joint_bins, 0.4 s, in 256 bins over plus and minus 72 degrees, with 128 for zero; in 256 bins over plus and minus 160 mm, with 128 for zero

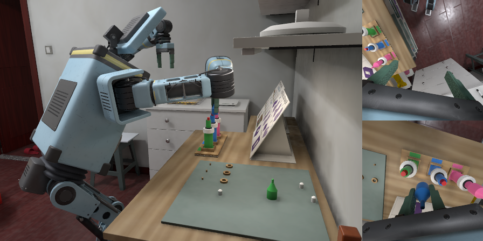R joints 128 44 -86 99 97 -98 82, 527 -228 201, -1 0 -100, 45 89 -1, 31. L joints 146 24 -76 84 113 -115 68, 484 119 403, 0 0 -100, 0 100 0, 110. Torso joints 355. Base. Camera -384 -1179 476, 58 78 -24, 80 -60 -3

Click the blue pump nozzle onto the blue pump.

128 114 128 114 127 128 128 1 128 128 128 128 128 128 128 255 128 128 128 128
